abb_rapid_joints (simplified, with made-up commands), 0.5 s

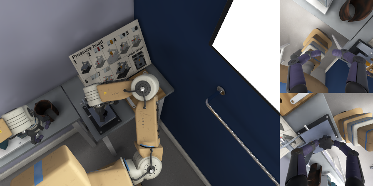R joints 131 24 -118 113 -66 28 15, 365 -203 968, 0 0 -100, -94 34 0, 37, tips 0 -28 146, 0 26 146. L joints 126 3 -99 89 -84 34 -50, 367 75 1025, 0 0 -100, 70 -71 0, 27, tips 0 22 130, 0 -21 131. Torso joints 449. Base. Camera -68 -207 2080, 37 -17 -91, -42 -91 0
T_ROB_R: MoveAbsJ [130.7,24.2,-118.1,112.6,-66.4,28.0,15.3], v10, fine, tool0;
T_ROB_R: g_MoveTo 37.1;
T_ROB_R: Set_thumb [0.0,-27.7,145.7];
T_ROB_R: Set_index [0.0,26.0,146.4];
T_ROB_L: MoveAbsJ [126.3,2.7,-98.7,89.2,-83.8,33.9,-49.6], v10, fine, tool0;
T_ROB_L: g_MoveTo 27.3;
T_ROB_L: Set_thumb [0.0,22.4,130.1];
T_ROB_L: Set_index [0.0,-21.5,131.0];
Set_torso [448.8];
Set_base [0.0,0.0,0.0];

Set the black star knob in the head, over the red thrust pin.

T_ROB_R: MoveAbsJ [130.2,24.1,-118.1,112.6,-66.3,27.4,15.4], v10, fine, tool0;
T_ROB_R: g_MoveTo 22.0;
T_ROB_R: Set_thumb [0.0,-14.6,141.7];
T_ROB_R: Set_index [0.0,6.9,140.5];
T_ROB_L: MoveAbsJ [126.2,2.7,-98.7,89.2,-83.8,33.9,-49.6], v10, fine, tool0;
T_ROB_L: g_MoveTo 27.4;
T_ROB_L: Set_thumb [0.0,22.2,130.1];
T_ROB_L: Set_index [0.0,-21.2,130.9];
